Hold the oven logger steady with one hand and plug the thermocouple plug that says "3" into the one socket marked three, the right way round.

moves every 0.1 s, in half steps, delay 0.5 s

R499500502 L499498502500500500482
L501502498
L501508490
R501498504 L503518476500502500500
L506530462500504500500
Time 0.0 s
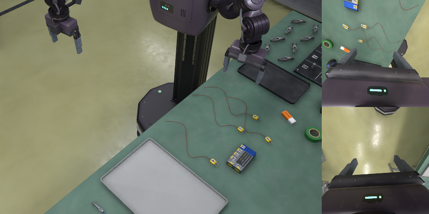C550 R418717505500600500585500447110e431642580 L575717467500600500415500553110e624638527

L505544445498506499500
L507554431498508499500
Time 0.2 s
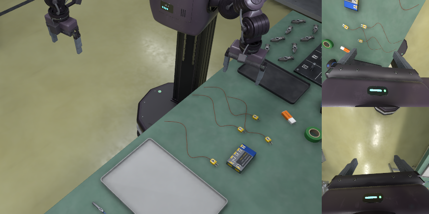C550 R418717505500600500585500447110e431642580 L575717467500600500415500553110e624638526

L509556425498508499500
L507558423497508501500
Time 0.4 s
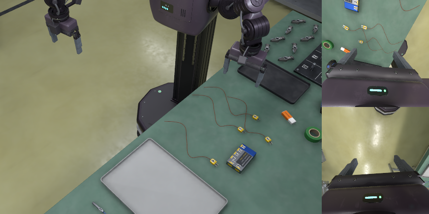C550 R418717506500600500585500447110e431642580 L576719464500600501416500554094e623639524

L507558423497508501500
L507558423498508499500
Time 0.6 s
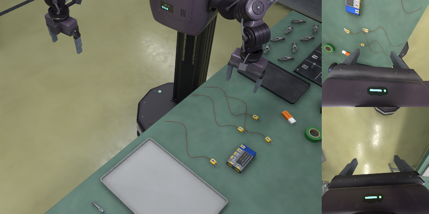C550 R418717506500600500585500447110e431642580 L576723460500600501417500555092e622639521

L507558423498508499500
L505558422497508501500
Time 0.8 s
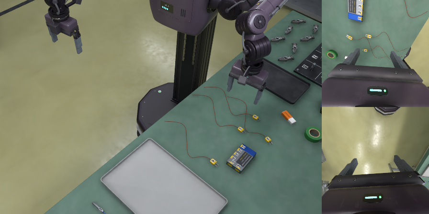C550 R418717505500600500585500447110e431642580 L577731450501600501419500558092e618641511

L505552430497508501500
L505542443498506499500
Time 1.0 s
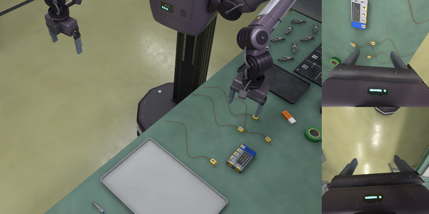C550 R418717505500600500585500447110e431642580 L578738441500600501420500560092e615643504

L502530459496504499500
L500518473
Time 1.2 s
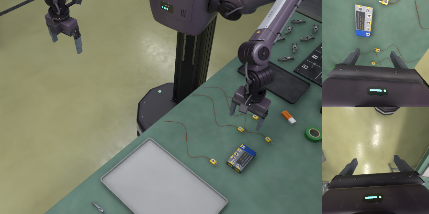C550 R418717505500600500585500447110e431642580 L579743434501600501422500562092e613644501

L500508487497502501500
hold
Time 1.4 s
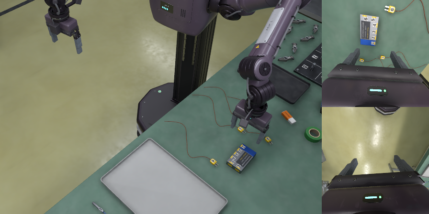C550 R418717505500600500585500447110e431642580 L580749426500600501423500564092e608648494

hold
hold
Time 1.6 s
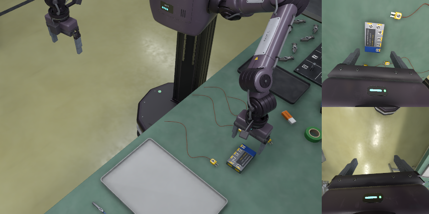C550 R418717505500600500585500447110e431642581 L581754420501600501425500566092e604651489

R499500502
hold
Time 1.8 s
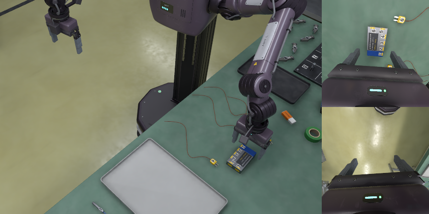C550 R418717505500600500585500447110e431642581 L581756417501600500425501566092e602653486

L499494504
hold
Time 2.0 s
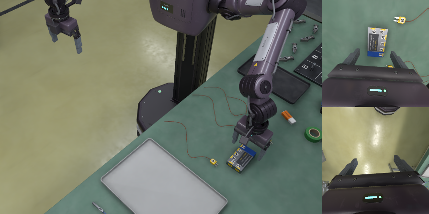C550 R418717506500600500585500447110e431642581 L581756417500600499426501567092e602654486

hold
hold
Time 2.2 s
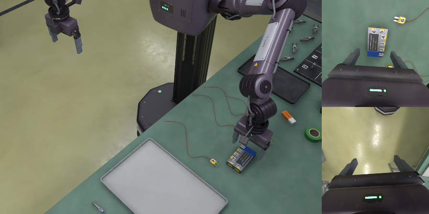C550 R418717505500600500585500447110e431642580 L581756417500600499426501567092e602654486

L499508504500500500492
L499520504
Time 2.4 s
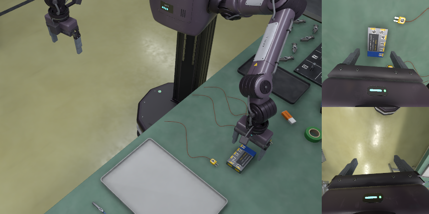C550 R418717505500600500585500447110e431642580 L581756417500600499426501567092e602654486

L500538506
L500548506502498501500
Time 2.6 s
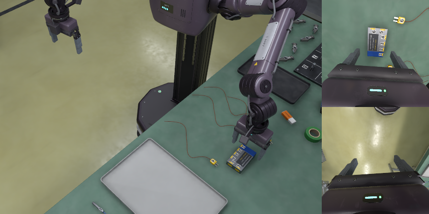C550 R418717505500600500585500447110e431642580 L581756417500600499426501567092e602653486

L501540504
L499526504e487512488
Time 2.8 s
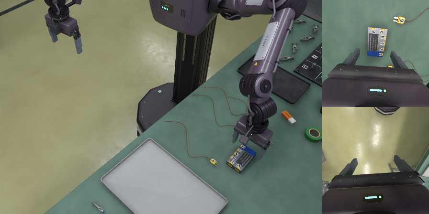C550 R418717505500600500585500447110e431642580 L581756417500600499426501567092e602653486

hold
L499500504
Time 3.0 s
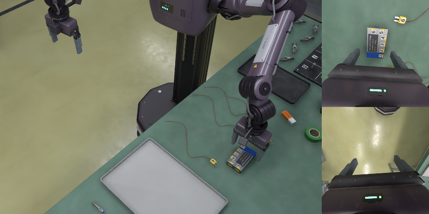C550 R418717505500600500585500447110e431642580 L580759417500600499426501567092e602655486

hold
L501498503500500500460
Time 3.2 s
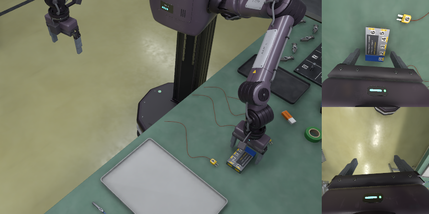C550 R418717505500600500585500447110e431642580 L581766417500600501425500566086e602658483

L499498502500500500460
L499498504500500500469
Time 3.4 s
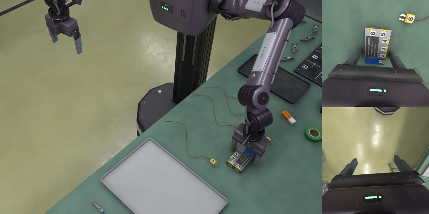C550 R418717505500600500585500447110e431642580 L580767418500600500425500566084e601658483

hold
hold
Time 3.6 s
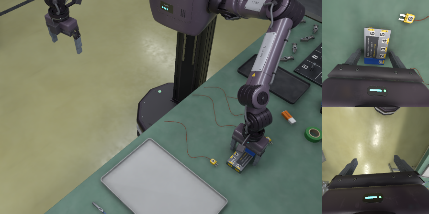C550 R418717505500600500585500447110e431642580 L580767418500600500425500566084e601658483

hold
R506500502499496504482 L501486503
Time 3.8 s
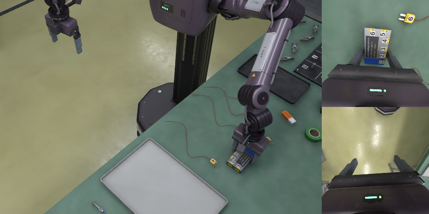C550 R418717505500600500585500447110e431642580 L581767417500600500425500566060e601659483

R511500497498488508500 L501472503
R523500493497478516500 L499450504498502499500
R534500485497468524500 L496430507498506499500
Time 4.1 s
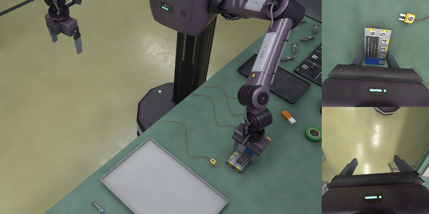C550 R418717505500600500585500447110e431642580 L580767418500600500425500566060e601659483

R542500480494460532500 L490428513500524500500
R547502477494456534500 L485438521500544500500e497474516
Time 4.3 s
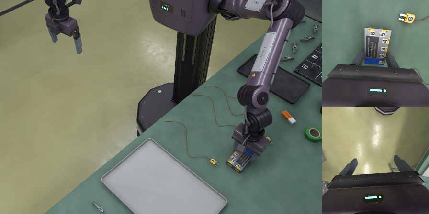C550 R418717505499600500585501448110e431642581 L581767418500600501425499566060e601658483

R550502474493454536500 L482452526500554500500e508488513
R553500472493452536500 L478460524500556500500e507490513
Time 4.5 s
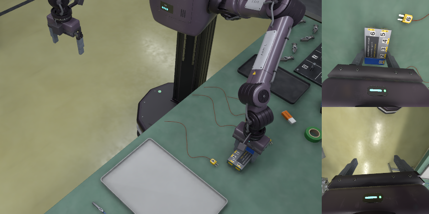C550 R421717504493600499589505455110e432641581 L581762418500600500425500567060e602656485

R553498472493452536500 L477466526500558500500e503490509
R553498472493452536500 L477466526499558502500e508492509
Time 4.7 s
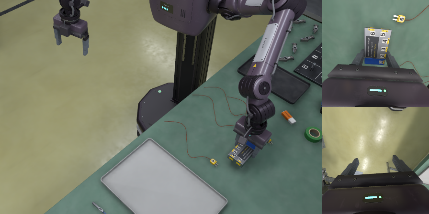C550 R425717501482598495594516468092e435639580 L579754419500600500431500572060e601652487

R553500472493454536500 L478466529499556502500e505492510
R555498473493454536500 L479466527500556500500e503494509
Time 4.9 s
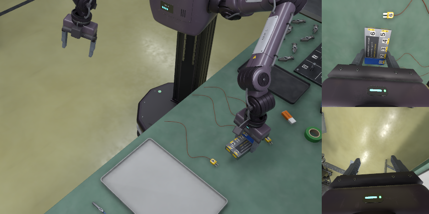C550 R431718498470595489595528485092e439636579 L577749421500600500447500585060e603650490

R555498471494452534500 L479466527500558500500e501492509
R555498471496452534500 L479466527499558502500e502492507
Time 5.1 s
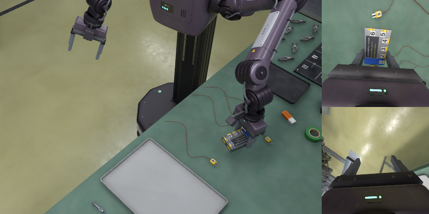C550 R437718495460590480591541501092e443634578 L575746424500600500468500595060e604648491

R557498472495452536500e540496473 L477464526499556502500e502494507
R560496470493452536500e528506471 L479466527500554500500
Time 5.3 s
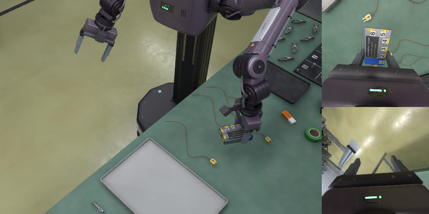C550 R443718491453583470583553516092e448632576 L573742426499600500489500599060e606647493

R560498470493454536500 L480470523500550500500
R559498472493454536500 L483476520500542500500e494490506
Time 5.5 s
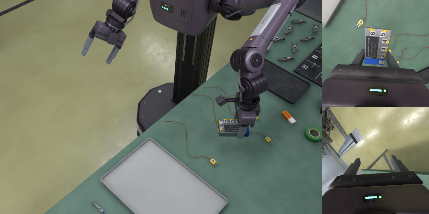C550 R449718488449575459571564529092e453631574 L571739429499600500511500599060e606646494

R563496472493452536500 L489482515499528502500e502502501
R565496472493452536500 L495488511499516502500e503506497
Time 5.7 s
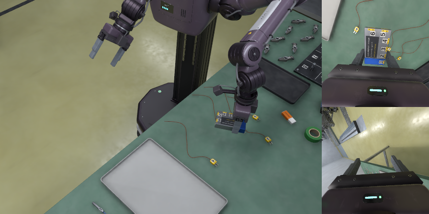C550 R454718485447570451559571537092e455630573 L569736431498600500527500596060e607646495

R565498472493452536500e508514475 L498492506500508500500e497504495
R563498473494452534500e498516474 Le495500494
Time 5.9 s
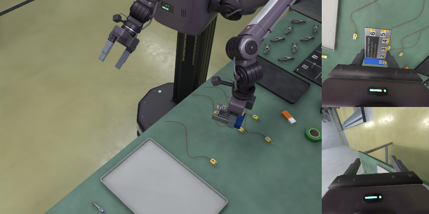C550 R462717481448559438537581546092e461630569 L566732434499600501550500586060e606643497

R560500475494452534500
R564500476493452536500e501510484
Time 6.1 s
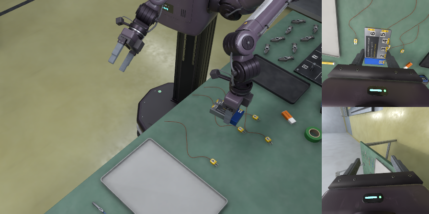C550 R469717477453550427516586549092e466630567 L565730435498600501560501580060e607643498

R568500477493452536500e490514486
R568498477495454536500e494506494
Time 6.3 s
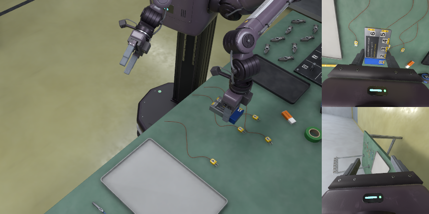C550 R477717474461542418495588548092e468631565 L565730436498600501563501578060e608644498

R566498477495452536500e490504497
R568500477493452536500e487506496
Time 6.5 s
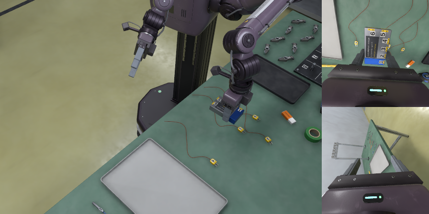C550 R482717471469538413480587545092e468632563 L564730436498600501563501578060e608644498

R567502479494452534500e482512492
R569502480496450534500e479514487
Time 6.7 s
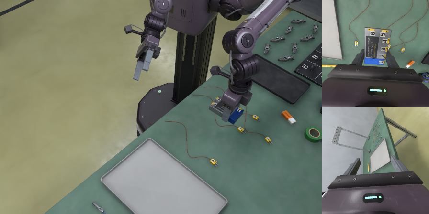C550 R491717467484531406456583535092e468633561 L564730436498600501563501578060e607644498

R569500480495450536500e478520483 L499496504
R569502482493450536500e476528478
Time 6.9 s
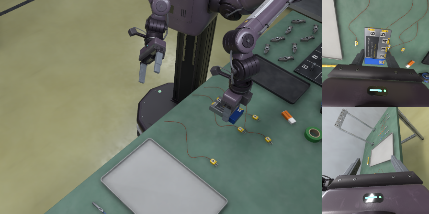C550 R499718465497528404439576524092e467633561 L564730436498600501563501578060e608644498

R568504484493450536500e470534474
R566502483495450536500e467538471
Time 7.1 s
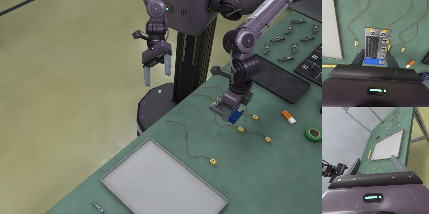C550 R506718462510526404427567510092e466635560 L564730436498600501563500578060e608644498

R566504483495450536500e470542470
R565506485496452534500e477546468
